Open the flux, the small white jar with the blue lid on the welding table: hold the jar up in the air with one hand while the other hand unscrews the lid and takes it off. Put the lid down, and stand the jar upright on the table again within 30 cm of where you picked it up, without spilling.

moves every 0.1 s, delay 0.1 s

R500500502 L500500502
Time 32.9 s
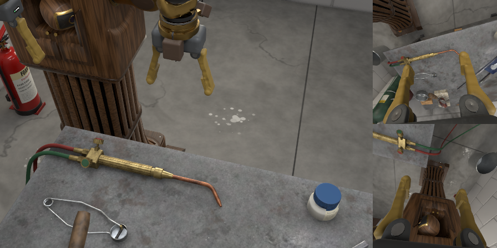C547 R410627422500600500404500529100e346574462 L496629399499600500596501471100e456550462

L505500500500503500500
L511503497500508499500
L522507491501517499500
L532510487502525499478
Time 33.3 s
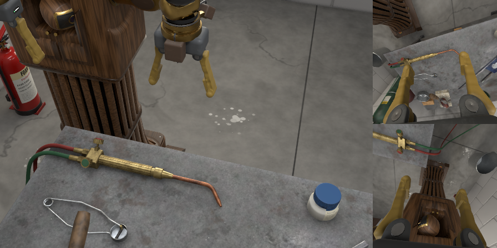C547 R410627422500600500404500529100e346574462 L498630399500600500594500466100e458550462

L540512483502531499500
L545514481502534498500
L547514481501535497500e543517463
L546515481501536497500e542520464
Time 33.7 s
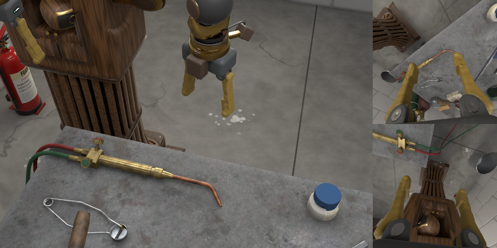C547 R411627422500600500404500529100e346574462 L511634392502600503576501435078e472550455

R500499502 L547514480501536497500e541523466
L547514480501536497500e542525468
L548515480500536497500e541527469
L547515480500536497500
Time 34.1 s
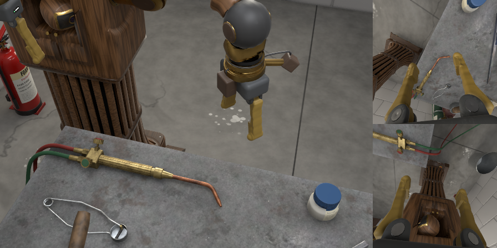C547 R410627422500600500404500529100e346574463 L527640384506600504541501409078e487555448

L548516479500536497500
L550518478500536496500
L553521477499536496500
L556524476498536496500
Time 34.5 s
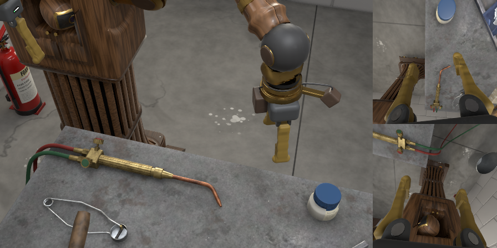C547 R410627422500600500404500529100e346574463 L544646376510600501499501400078e502562442

L557527476498533497500
L556530476498529497500
L548529481499520498500
L536525487499512498500
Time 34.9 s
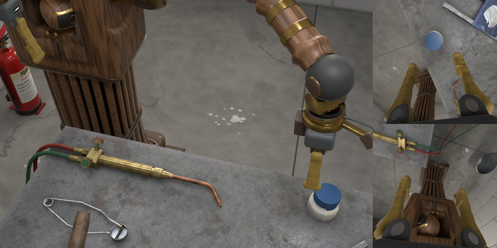C547 R410627422500600500404500529100e346574463 L563656367511599496461501408078e518578436

L521516495
L509508500
hold
L499499503
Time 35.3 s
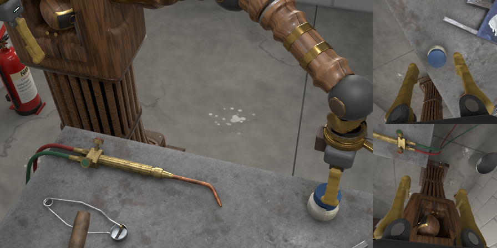C547 R410627422500600500404500529100e346574463 L571662364512599495455501411078e524591432

hold
hold
hold
hold
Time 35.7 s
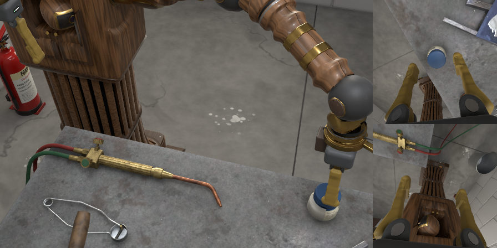C547 R410627422500600500404500529100e346574463 L571662363512599494455501411078e524591432

hold
L498498505
hold
hold
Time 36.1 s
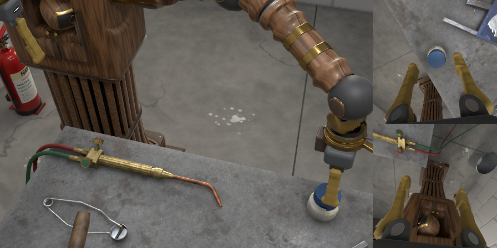C547 R410627422500600500404500529100e346574463 L571662364512599494455501411078e524591432

L499498505
hold
hold
L498507505
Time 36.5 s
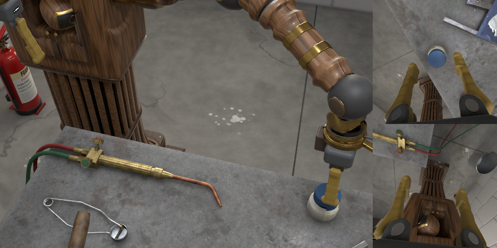C547 R410627422500600500404500529100e346574463 L571662364512599494455501411078e524590432

L497515504
L496522505
L496523504
L496520505
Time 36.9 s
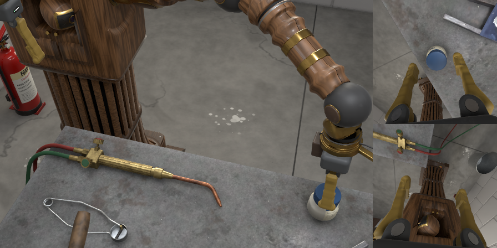C547 R410627422500600500404500529100e346574463 L570667364512599495455501411078e524591432

L497515504499500500460
L498508504499500500460
L498502504499500500460
L499499504500500500460
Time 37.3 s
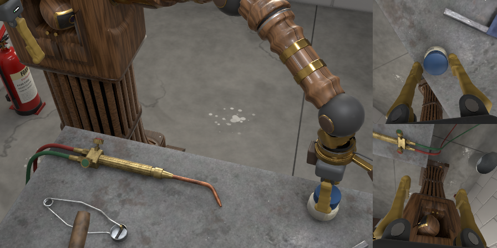C547 R410627422500600500404500529100e346574463 L570673364512599494455500411051e525593431

L499499504500500500490
L499499504500500500490
R501500501499500500500 L499497504500500500490
R504501499496497501500 L499488504
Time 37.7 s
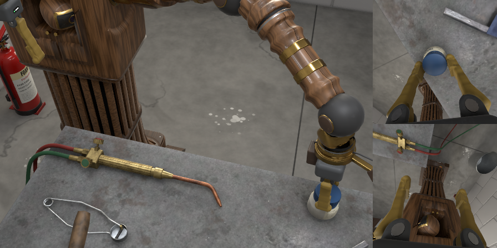C547 R410627422500600500404500529100e346574463 L570673364512599494455500411049e525593431

R509503495492494502500 L499475503500501500500
R514506491486489503500 L497455503499502500500
R518508488481486503500 L493441505500504500500
R522509485477483503500 L479438507500505499500e478474500
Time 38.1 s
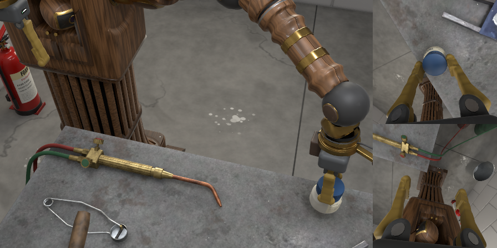C547 R413629419498599489402500521100e348573463 L569664364512599494454500411049e525590433

R525509483474482502500 L462443509500507499500
R527510481472481501500 L445456511500507499500
R527510481471480499500 L434469513500507500500
R529510481471479498500 L429481514501507500500
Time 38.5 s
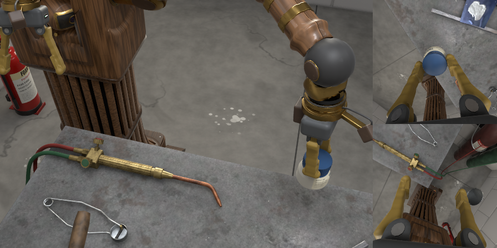C547 R422632412500592460400500499100e352571463 L556645366512599492447500415049e518575439

R529510481472479496500 L425488514501507501500
R530510482472479494500 L424491514501507501500
R530509482472479492500 L424492515500507501500e455481501
R530509483473479490500 L424492515500507500500
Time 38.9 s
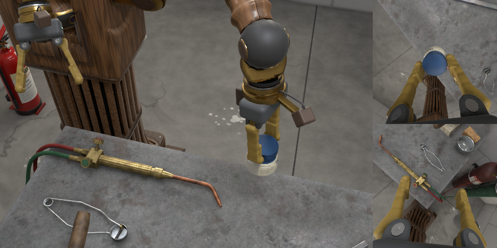C547 R432636405517573434403500475100e354571463 L531641371511599492440500420049e505560446

R530509484474479489500 L424492515500507500500
R530510484475479487500e482553469 L424493514501507501500
R531510485475479486500e479568466 L425493514501507501500
R530509485476479484500e476578468 L425493514501507501500
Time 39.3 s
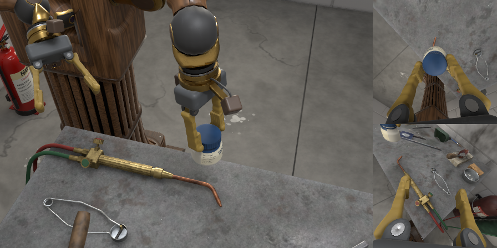C547 R442639398543547423412500452100e353580457 L505639375511599490434500425049e490552452

R528509486477480483500e476584474 L424493514500507501500
R525508488480481483500e481588480 L427493514500507501500
R523508489482483484500 L432493514500507501500
R518506491486487486500 L445494511
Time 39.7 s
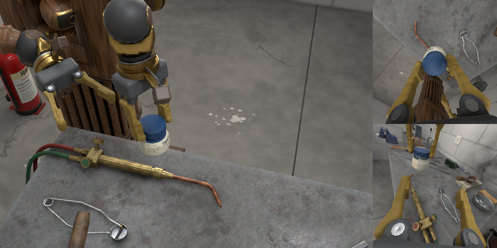C547 R452642393567517428426500432100e347604448 L480636380510599489428500431049e477549458

R512506494490490490500 L458496509501504501500
R507503497494494494500 L476498506
R503501499497497497500
hold
